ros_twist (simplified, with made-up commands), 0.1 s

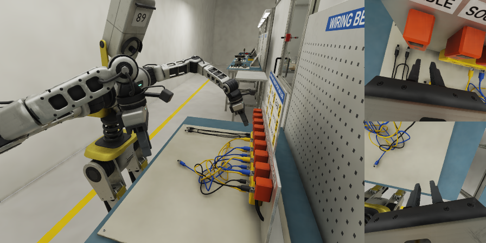R 328 -348 262, 18 8 -98, 42 -91 1, 24. L 583 265 126, 46 0 -89, 2 -100 0, 24. Base. Camera 553 -764 530, -27 88 -38, 95 30 0

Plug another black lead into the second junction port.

right_twist: {linear: {x: 0.000, y: 0.000, z: 0.000}, angular: {x: 0.00, y: 0.00, z: 0.00}}
right_gripper: {position: 0.024}
left_twist: {linear: {x: 0.011, y: 0.190, z: -0.071}, angular: {x: 0.01, y: 0.11, z: -0.01}}
left_gripper: {position: 0.024}
cmd_vel: {linear: {x: 0.000, y: 0.000}, angular: {z: 0.00}}
